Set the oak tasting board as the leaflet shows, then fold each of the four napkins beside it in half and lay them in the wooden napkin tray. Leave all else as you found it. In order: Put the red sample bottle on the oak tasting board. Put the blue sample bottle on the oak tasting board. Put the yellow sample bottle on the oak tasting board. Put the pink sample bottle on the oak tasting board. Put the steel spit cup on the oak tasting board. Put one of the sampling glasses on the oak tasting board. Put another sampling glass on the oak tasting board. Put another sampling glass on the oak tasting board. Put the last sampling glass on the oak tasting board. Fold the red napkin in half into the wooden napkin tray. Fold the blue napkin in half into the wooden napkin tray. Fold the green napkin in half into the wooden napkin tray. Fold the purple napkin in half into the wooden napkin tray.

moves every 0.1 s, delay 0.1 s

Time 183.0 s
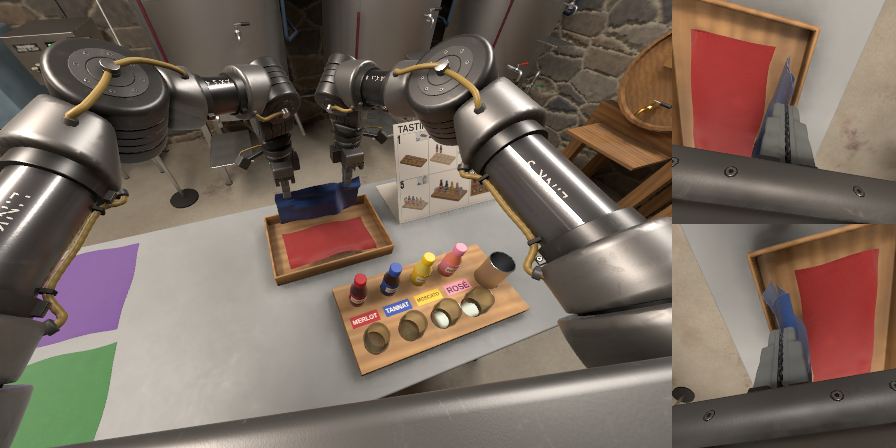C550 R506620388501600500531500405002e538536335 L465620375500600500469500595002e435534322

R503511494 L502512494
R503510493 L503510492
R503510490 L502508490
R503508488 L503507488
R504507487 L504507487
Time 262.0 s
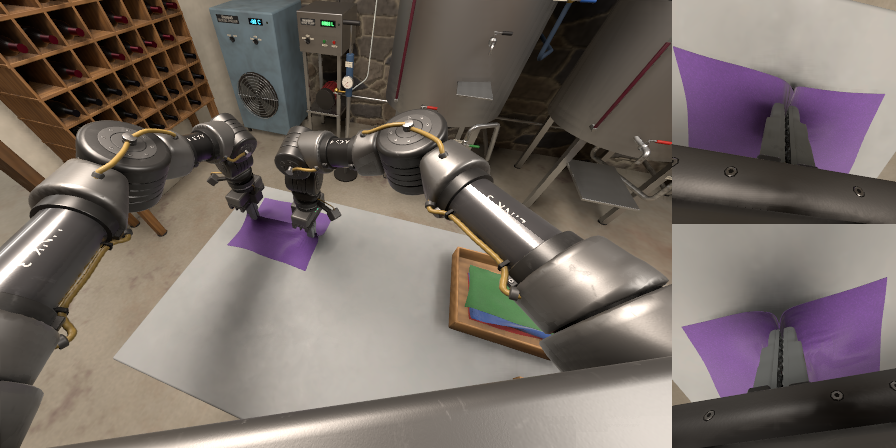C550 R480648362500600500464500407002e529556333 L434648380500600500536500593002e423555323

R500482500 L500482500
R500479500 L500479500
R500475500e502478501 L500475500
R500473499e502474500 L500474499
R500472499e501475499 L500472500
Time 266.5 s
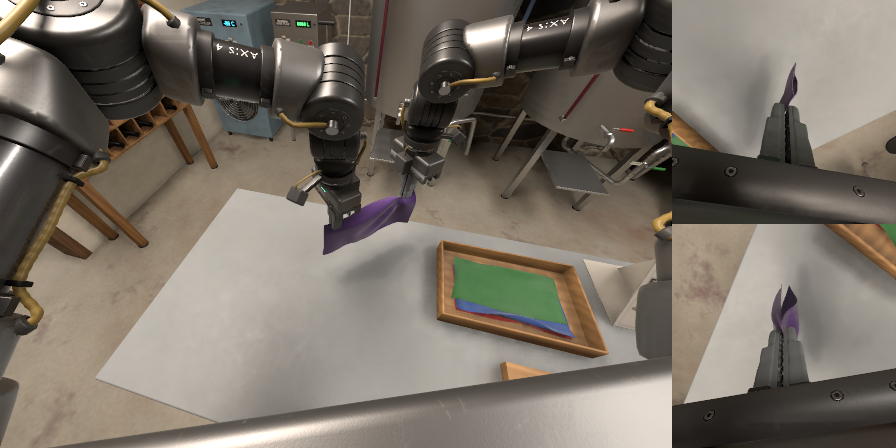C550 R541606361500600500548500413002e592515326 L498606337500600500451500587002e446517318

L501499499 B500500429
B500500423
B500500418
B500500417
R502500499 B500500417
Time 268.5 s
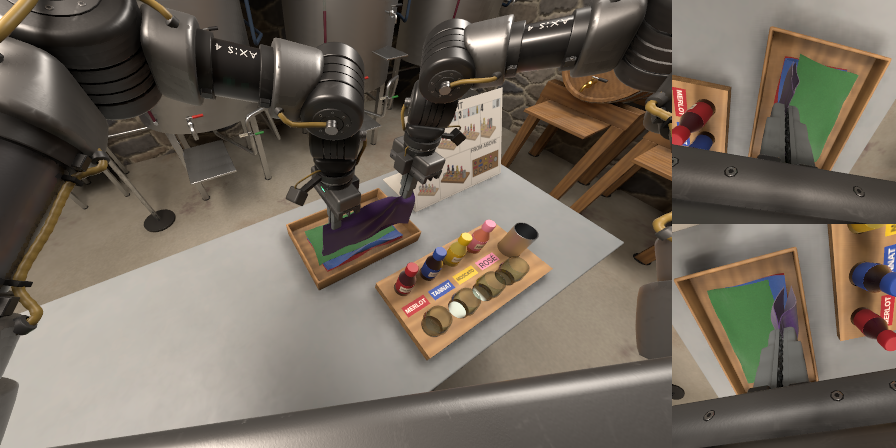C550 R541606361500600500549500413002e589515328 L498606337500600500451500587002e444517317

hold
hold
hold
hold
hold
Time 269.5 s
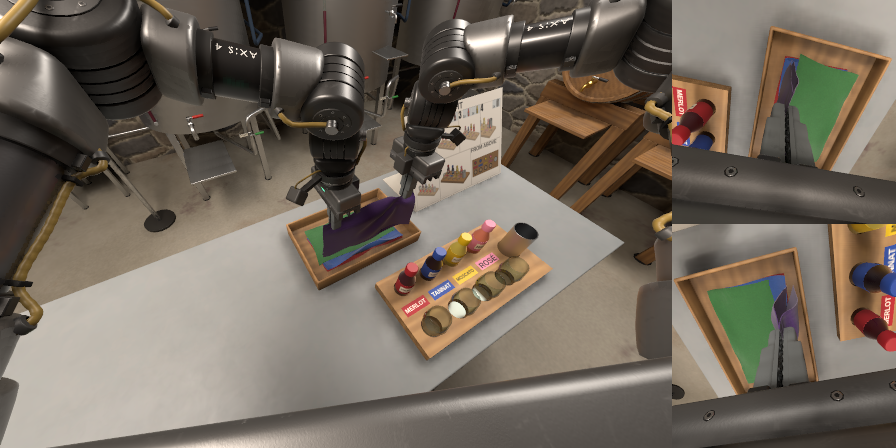C550 R541606361500600500549500413002e589515328 L498606337500600500451499587002e443517317

hold
hold
R500501500 L500501500
R501503500 L500503499
R501506499 L501506499
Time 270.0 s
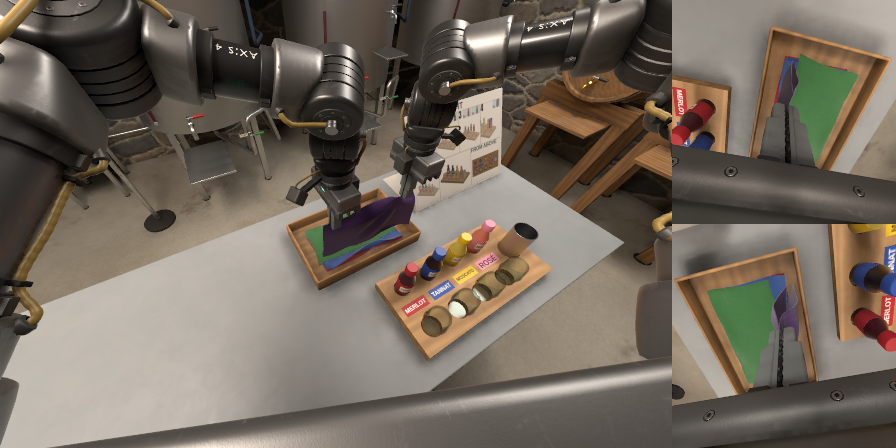C550 R541606361500600500549500413002e589515328 L498606337500600500451499587002e443517317

R502509499 L502509499
R502512499 L502512499
R503514499 L502514499
R503515499 L502515499
R502516499 L502516500500501499500
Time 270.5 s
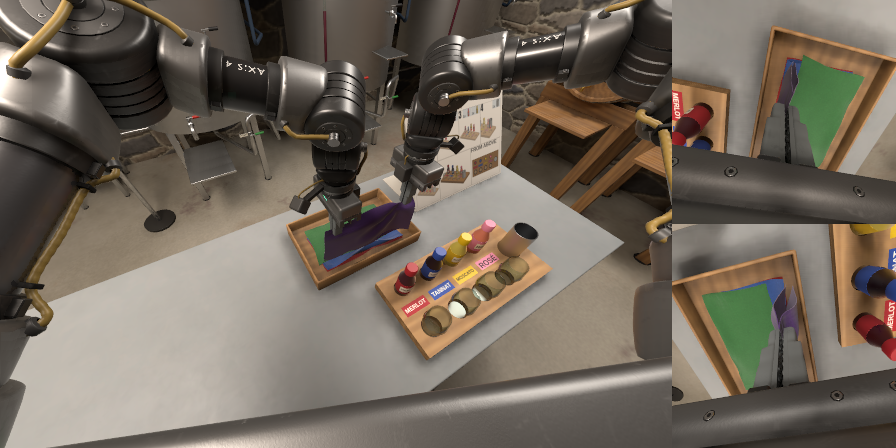C550 R542612360500600500549500413002e590518329 L499612337499600500451500587002e444520318

R501515500 L501515500
R500515501 L500515501
R499514504 L498513504
R497513505 L497513505
R496512506 L496512506
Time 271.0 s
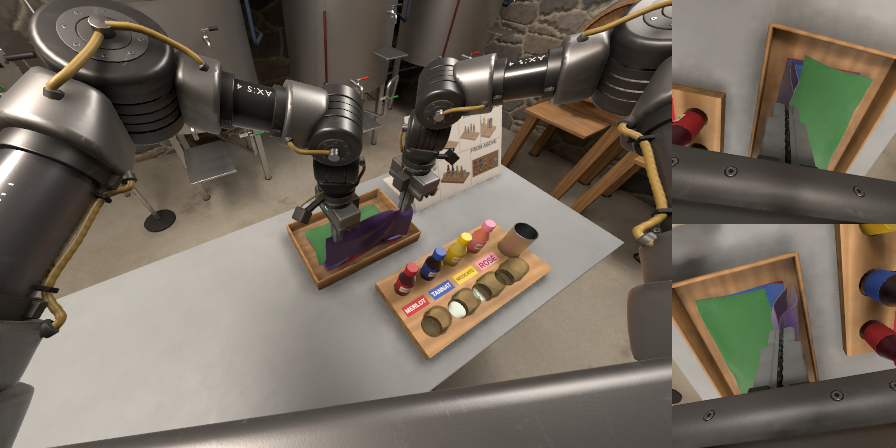C550 R542619361500600500549500413002e590523331 L499619338500600500452500588002e445525319

R495510507 L496511507
R495509509 L495509509
R495509510 L495509509
R495508511 L494507511
R494507511 L494507511
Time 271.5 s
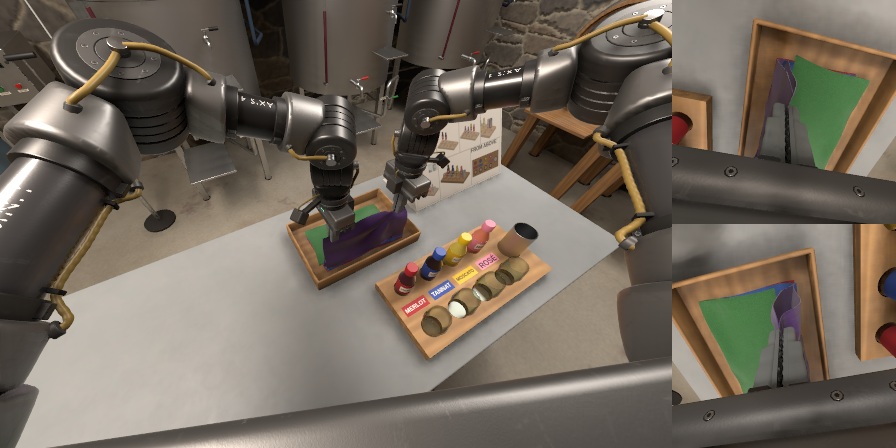C550 R540624365500600500549500413002e586527333 L497624341500600500452500588002e444529321

R493506511 L493506512
R492505512 L493506512
R492504513 L492505513
R493505513 L493505513e501501500
R493506513 L493505514
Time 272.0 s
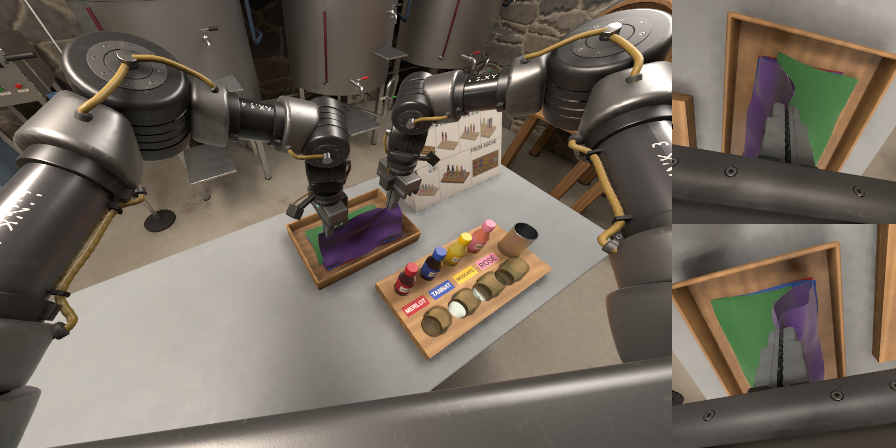C550 R537627371500600500549500413002e580530335 L494627347500600500452500588002e443532321

R493507513e485504503 L493506513
R493508512 L493509512
R494510511 L493511511
R494512510 L494512510
R494513511 L495512510
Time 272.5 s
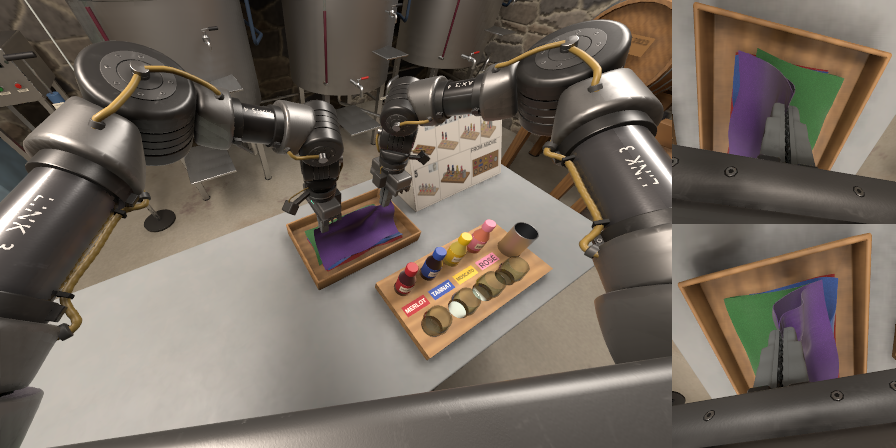C550 R534631377500600500549500413002e573533337 L490631354500600500452500588002e444534322

R494512511 L495512509
R495512510501501500500 L495512510
R495512509e490517503 L494512509
R495512508e492517503 L495512509
R495511508e490515502 L496511509
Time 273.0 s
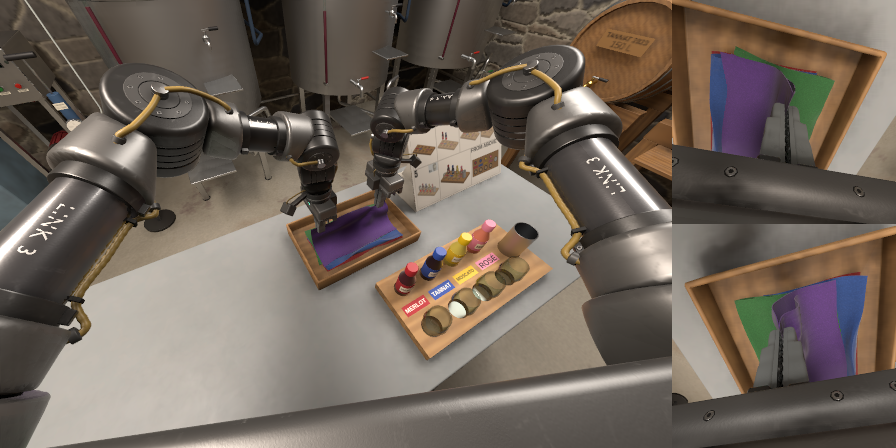C550 R531637382500600500548500412002e567540339 L488637358500600500452500588002e445540322

R495511508 L496512508
R496512508 L495512508
R496511508 L495510508
R495511508 L495511508
R496510508 L496510507
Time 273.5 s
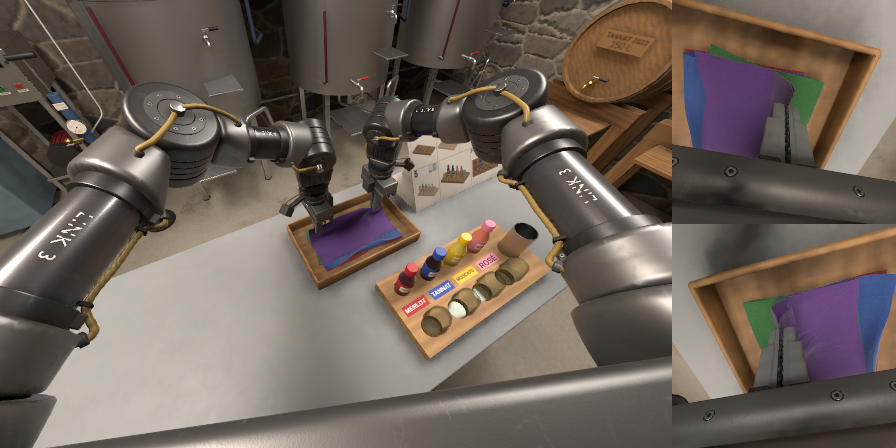C550 R528643387500600500548500412002e560547339 L485643363500600500452500588002e446545323

R496509506 L497509506
R497507505 L498507505e501512501
R498505504 L498505503
R499503502e496509501 L498503502
Re499507501 L499502501
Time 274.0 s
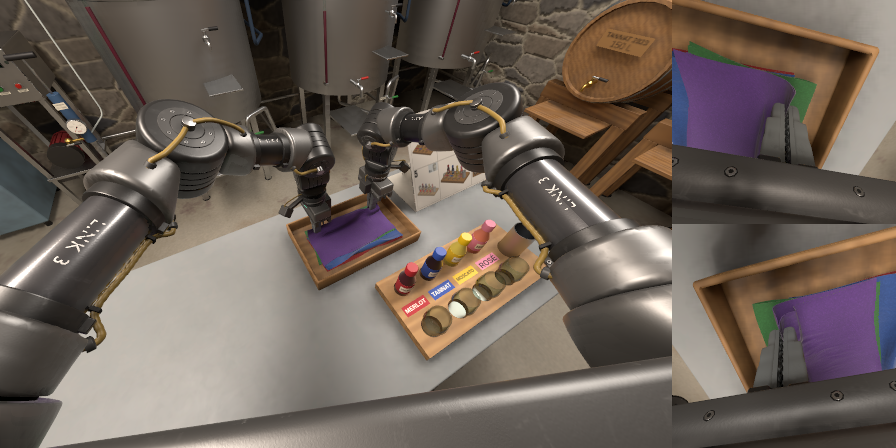C550 R527646389500600500548500412002e556551339 L484646365500600500452500588002e447549323

R500501500
hold
hold
R500499500
R500499500500500500516 L499499500500500500516
hold
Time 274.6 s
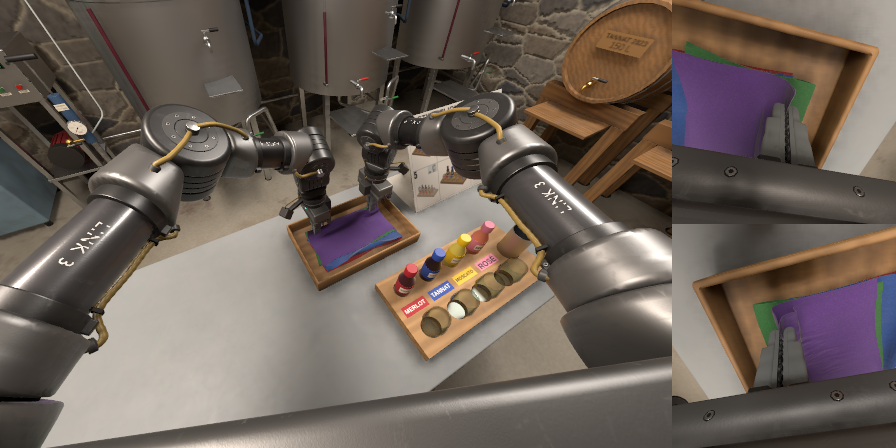C550 R527648389500600500548500412002e556554339 L484648365500600500452500588002e447551323

hold
L500500500
hold
hold
R499500501 L500500501
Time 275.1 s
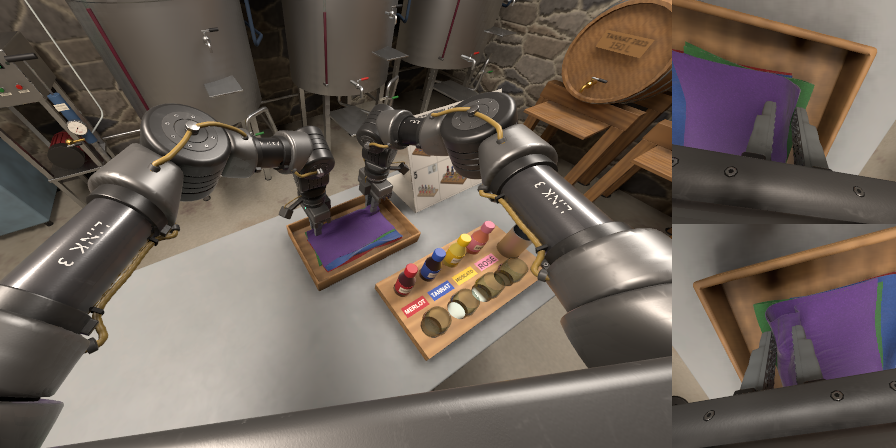C550 R527648389500600500548500412018e556554339 L484648365500600500452500588018e447551323

R499499502 L499500501
R499499502 L499499502
R499499502 L498499502
R498499502 L499499503
R498499503 L498499503
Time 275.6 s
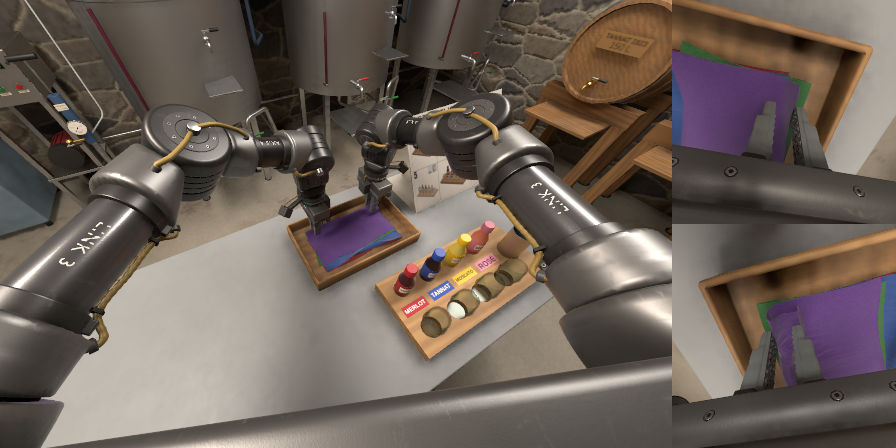C550 R527648390500600500548500412018e554554339 L483648366500600500452500588018e447551323

R498499503 L498498503
R498497504 L497497504
R497495504 L497495505
R497493505 L497494505
R497491505 L498491504
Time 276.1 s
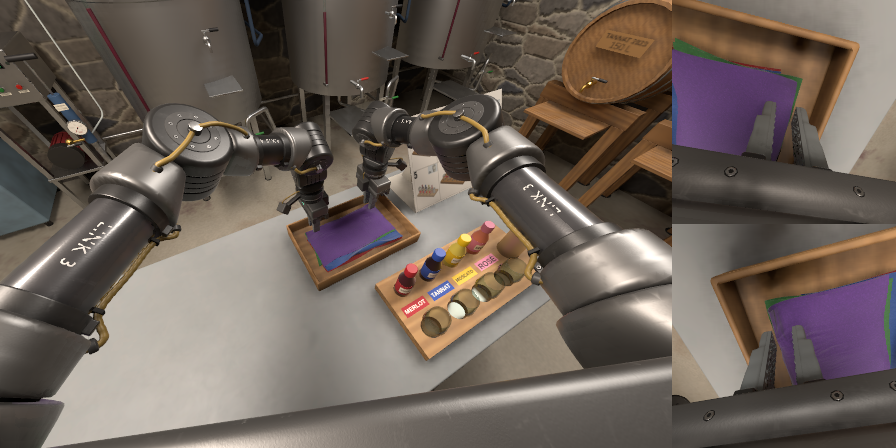C550 R525646392500600500548500412018e551554339 L482646368500600500452500588018e448551323

R498488504 L498488503
R499484502 L499484502
R500482500 L499482500
R501479497500500500540 L501479497500500500540
R501476493500500500540 L502476493500500500540
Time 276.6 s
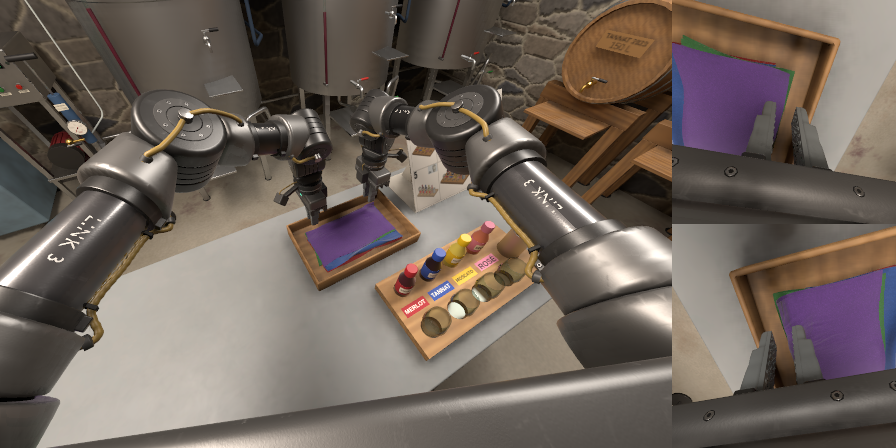C550 R525640393500600500548500412018e549551338 L481640369500600500452500588018e447546323

R503470488500500500540 L502471488500500500540
R503466483500500500540 L503467483500500500540
R504464479499500500532 L503464480500500500529
R504464478 L504463478e488468495
R504464478e523468494 L504464478
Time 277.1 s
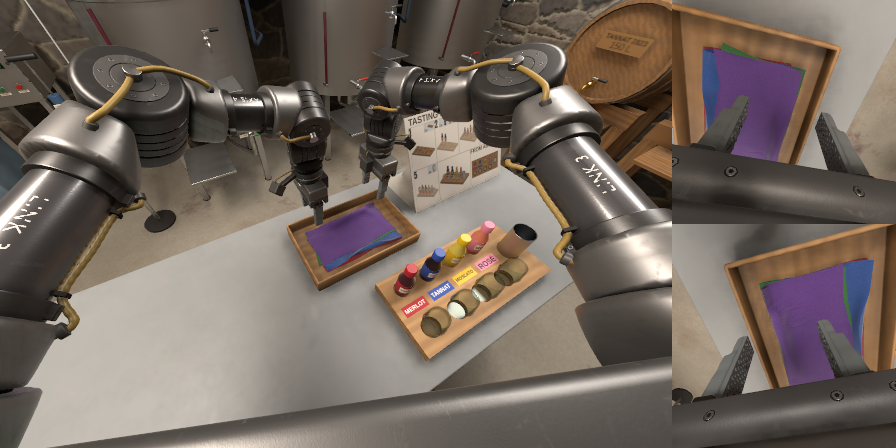C550 R526624386500600500548500412070e560539338 L483624362500600501452499588070e441535322

R505464479e521465492 L504465478
R505464478e519464490 L505464479499500500500
R504464478e516465489 L504463479
R504465478e514466487 L504464479e496469489
R504465479 L504465479e497467487
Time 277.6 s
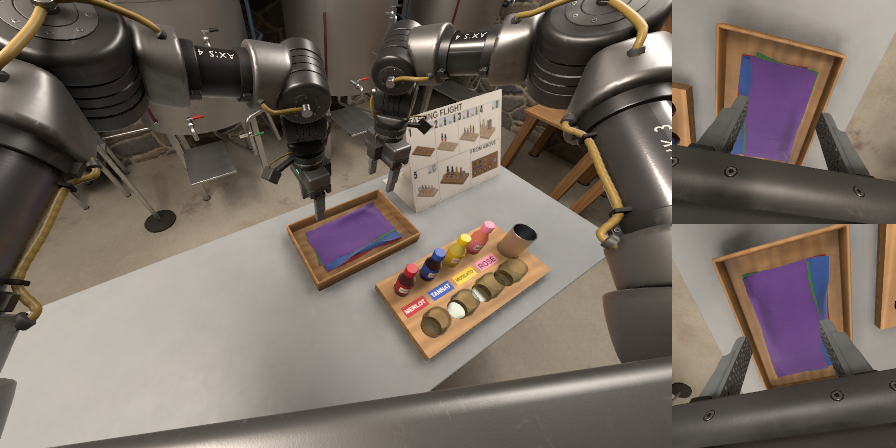C550 R528607376500600500548500412070e570522335 L485607352500600500452500588070e436521319

R503470482 L503471482
R502478487 L502479487
R501488493e503487494 L501488492
hold
R500499500 L500499500
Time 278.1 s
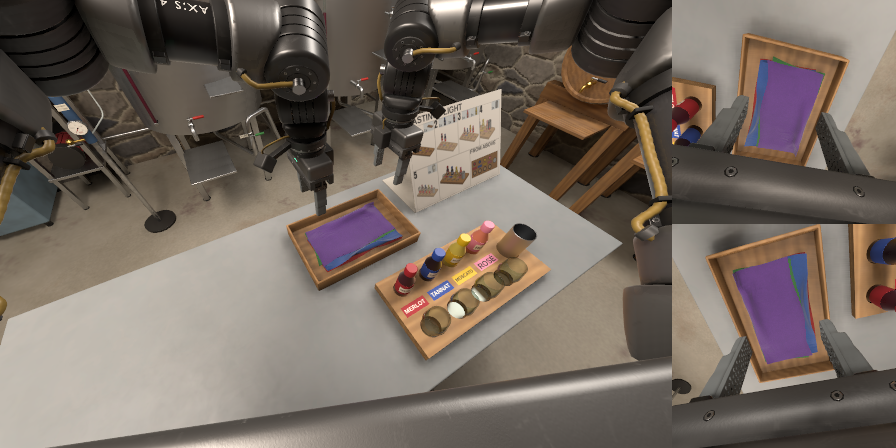C550 R529596369500600500548500412070e575511329 L486596345500600500452500588070e435510314

R500500500
hold
hold
hold
hold
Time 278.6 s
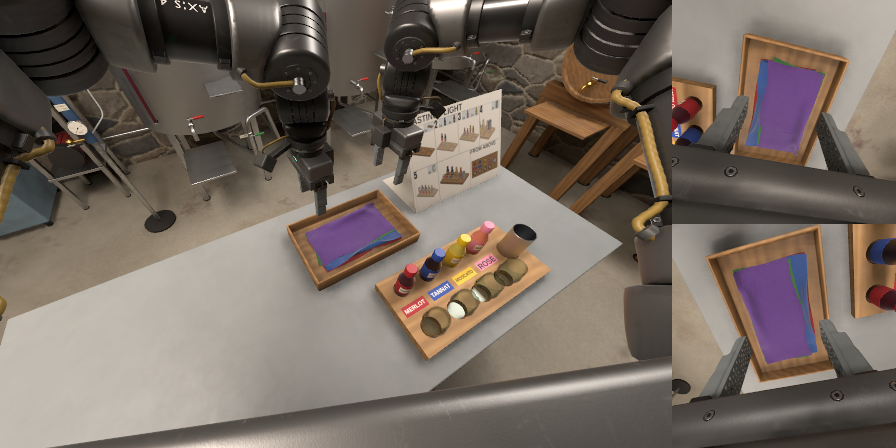C550 R529596369500600500548500412070e575511329 L486596345500600500452500588070e435510314

hold
hold
hold
hold
hold
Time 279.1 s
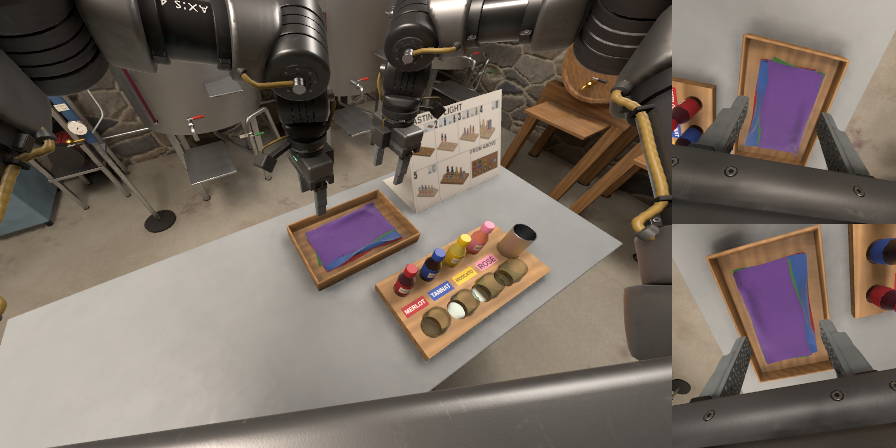C550 R529596369500600500548500412070e575511329 L486596345500600500452500588070e435510314

hold
hold
hold
hold
hold
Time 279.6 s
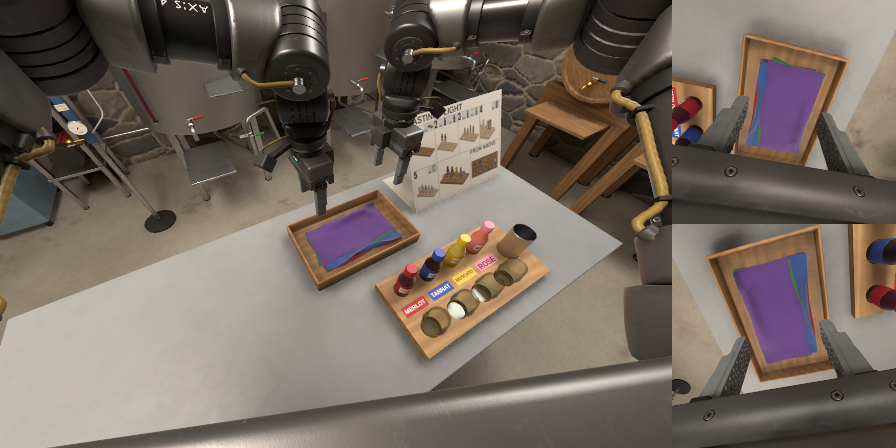C550 R529596369500600500548500412070e575511329 L486596345500600500452500588070e435510314

done
